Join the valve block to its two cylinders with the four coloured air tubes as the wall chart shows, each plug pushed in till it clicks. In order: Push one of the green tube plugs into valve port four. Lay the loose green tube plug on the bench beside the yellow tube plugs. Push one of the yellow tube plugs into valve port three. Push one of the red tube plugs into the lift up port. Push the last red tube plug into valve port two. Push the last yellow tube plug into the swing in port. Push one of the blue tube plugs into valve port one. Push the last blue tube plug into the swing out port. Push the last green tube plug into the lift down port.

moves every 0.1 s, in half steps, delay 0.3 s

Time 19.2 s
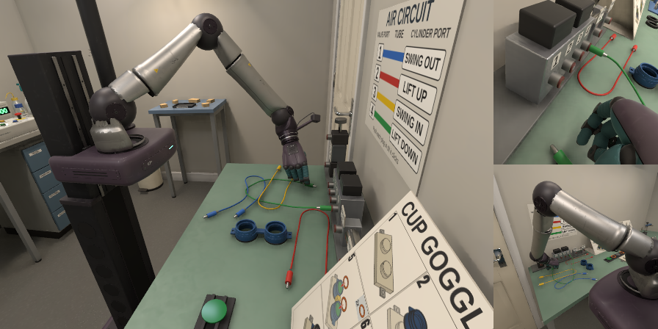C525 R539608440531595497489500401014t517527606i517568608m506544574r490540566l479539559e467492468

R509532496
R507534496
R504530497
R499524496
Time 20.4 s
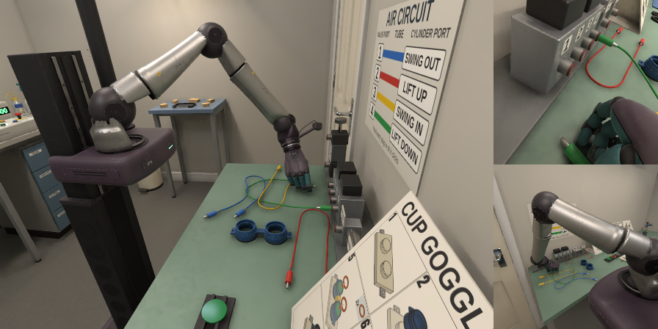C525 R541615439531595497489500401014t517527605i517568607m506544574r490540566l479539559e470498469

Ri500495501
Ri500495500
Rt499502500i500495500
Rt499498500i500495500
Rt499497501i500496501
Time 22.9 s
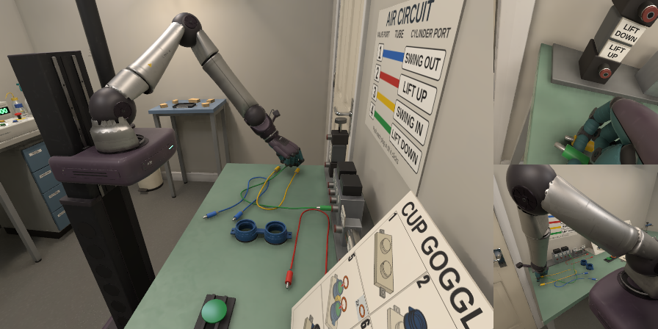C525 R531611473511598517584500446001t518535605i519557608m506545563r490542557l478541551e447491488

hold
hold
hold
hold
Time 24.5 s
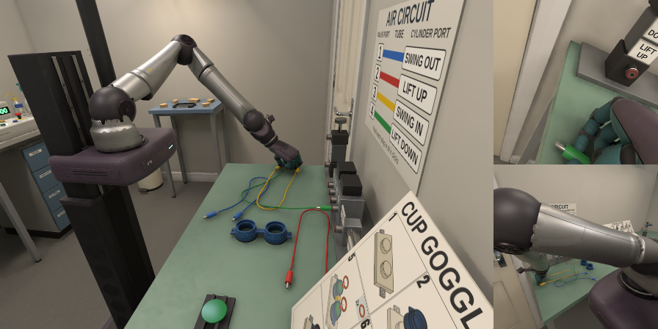C525 R530614475508598517591500459002t518534606i518557608m507545563r490543556l478541551e441503500

hold
hold
R498500498t501504498i501495497
Rt500502499i500498499
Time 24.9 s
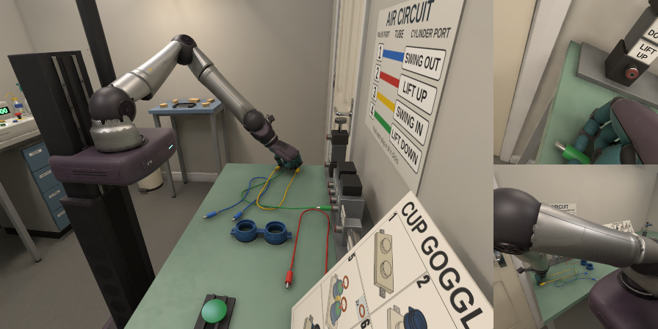C525 R530614475508598517591500459002t518534606i518557608m507545563r490543556l478541551e441503500

Rt500499500i500501500
Rt500497500i500502500
R498500498t500495500i500504499
Rt500492501i499510500m500499504r500499504l500499502
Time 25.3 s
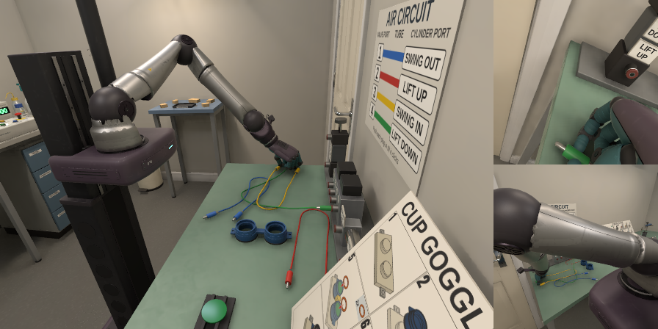C525 R530614475508598517591500459002t518534606i518557608m507545563r490543556l478541551e441504500

Rt499491502i499509500m500500506l501498505
Rt499492502i499505500m500500506r500498507l500499504
Rt498495500m500500506
Rm500499505r500500503l500500502
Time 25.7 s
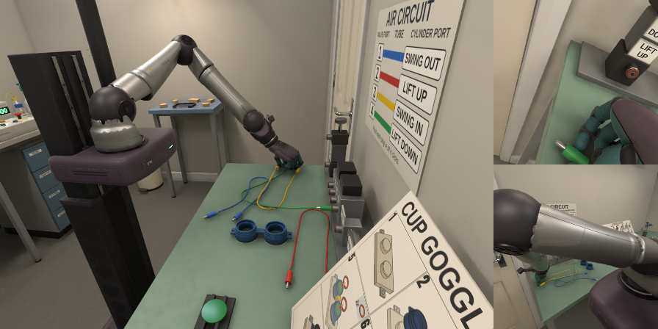C525 R530615475508598517591500459009t518529606i518562607m507545564r490543556l478541551e441504500

R498496498m500499504r500500502
R498486498498500500500t499500499r500500502
R498474498496502503500t500501500m500500501l500500502
R503466485493504504500t501504500r500500502
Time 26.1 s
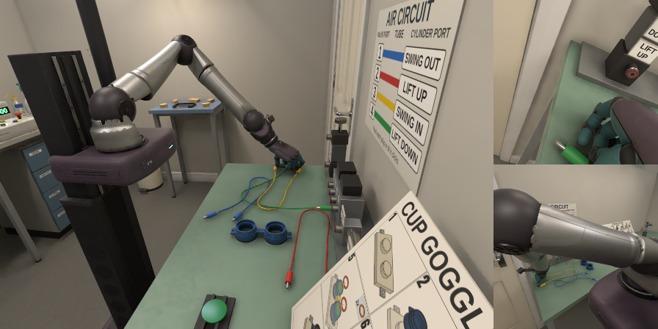C525 R530615475508598517591500459019t517522607i517568607m507544572r490541563l478540556e441504500

R510462469487504507500t501504500r500499501
R518468456485504505500l501500501
R523474451483504506500
R521484453485504505500
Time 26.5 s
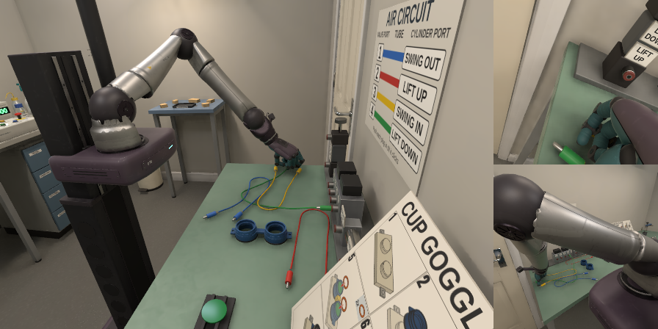C525 R530612475507599516591500458018t516523606i517568607m506543574r490541565l478540558e443497495

R514494458485504507500l500499501
R509498472491504506500
R503500483
hold
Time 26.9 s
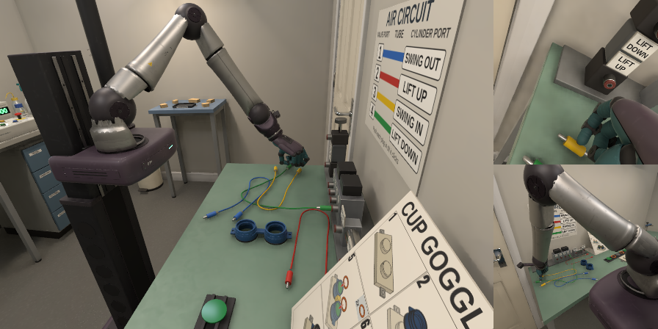C525 R533609467504600507590499456015t517526606i517568607m506544574r490540566l479540559e456484474

hold
hold
R508506498500502500500
R516516501498506500500
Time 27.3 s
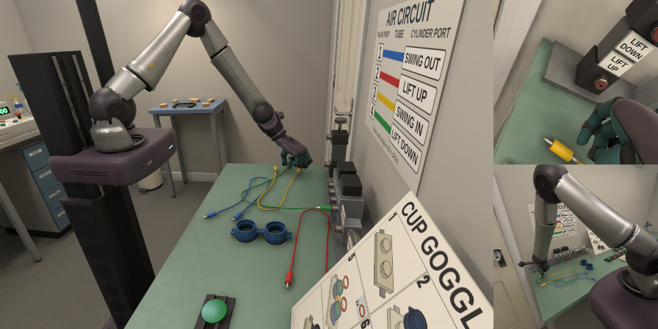C525 R534608464501600503589500455015t517526606i517568607m506544574r490540566l478539560e459483468

R522528500498508500500
R518534500
R512532500500504500500
R504524501
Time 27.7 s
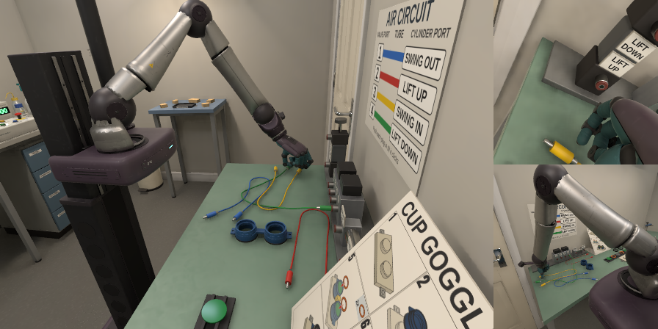C525 R535609464501600502589500454015t517526606i517568607m506544574r490540566l478539560e460484468

R500516500
hold
hold
Rt500500501i500500501
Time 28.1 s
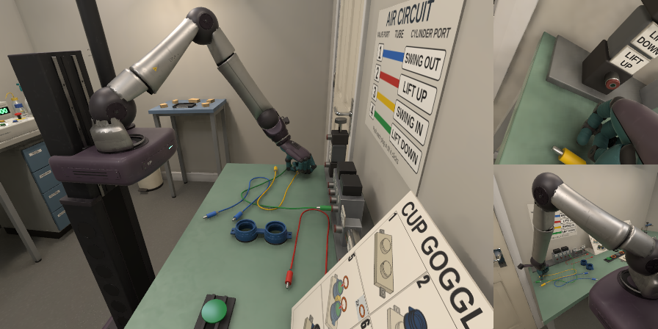C525 R538615464501600502587500451015t517526606i517568607m506544574r490540566l478539560e464489469

hold
Ri500501502
R498504498t501505500i500496501
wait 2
Ri500496501
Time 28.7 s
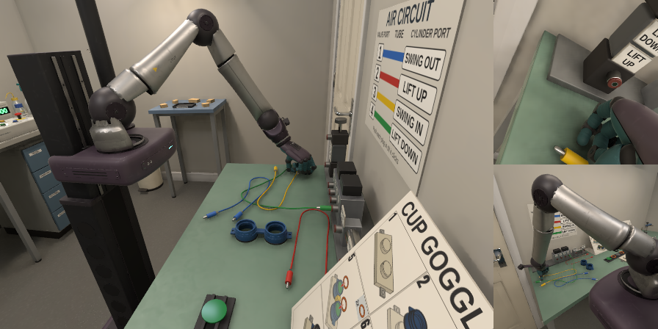C525 R538615464501600502587500451014t517526606i517567607m506544574r490540566l478539560e464489469

Ri500496501
Rt500502501
Rt500503501i501496501
Rt500503500i501496500
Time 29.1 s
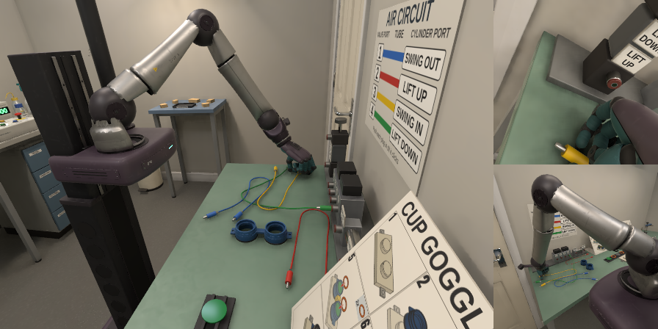C525 R538615464501600502587500451007t518531606i518563607m507544574r490540566l478539560e464489469

Rt500503500i501496501
Rt500501499i500498499
Rt501507496i501493496m500500498r500501498l501501498
Rt502513493i502488493m500500497r500500497
